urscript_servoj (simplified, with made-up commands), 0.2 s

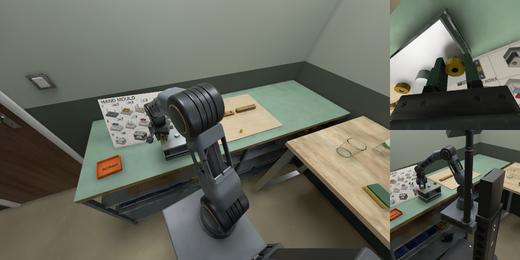R joints -10 21 107 0 52 -140, 487 72 144, -1 0 -100, 52 86 -1, 31. Torso joints 529. Base. Head -28 48. Camera 10 129 696, 59 -31 -74, -47 -88 0
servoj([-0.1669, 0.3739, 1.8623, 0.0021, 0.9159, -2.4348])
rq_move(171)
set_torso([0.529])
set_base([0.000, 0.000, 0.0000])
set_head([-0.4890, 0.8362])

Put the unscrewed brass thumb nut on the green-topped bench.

servoj([-0.1670, 0.3686, 1.8600, 0.0024, 0.9232, -2.4323])
rq_move(201)
set_base([0.000, 0.000, 0.0003])
